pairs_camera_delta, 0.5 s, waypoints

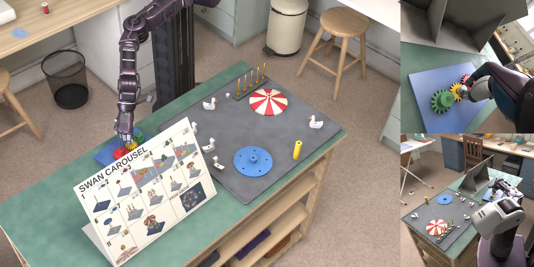R -252 23 1792, 0 67 74, -14 73 -67, 3, tips 13 29 105, 14 51 106, 6 37 56, -8 35 49, -18 34 45. Base. Camera 2197, 0 -68 -74

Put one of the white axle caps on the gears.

position x=+0 y=+4 z=+5 rotation rx=+0.0 ry=+0.0 rz=+0.0 grip=-3 thumb thumb_x=+1 thumb_y=+9 thumb_z=-2 index index_x=+1 index_y=-9 index_z=-2 middle middle_x=+0 middle_y=+0 middle_z=+0 ring ring_x=+0 ring_y=-1 ring_z=+1 little little_x=+0 little_y=+0 little_z=+0 | base forward=+0 left=+0 turn_left=+0.0
